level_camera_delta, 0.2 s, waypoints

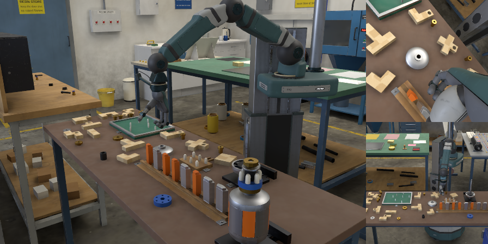R -132 397 1265, -45 80 -40, 59 60 53, 67, tips 16 -12 123, 23 69 99, 5 71 104. Base. Camera 569, -1 29 96, 100 2 0

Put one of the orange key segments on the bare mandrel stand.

R500499499500500501457t499544502i500500500m500500500 B500500500
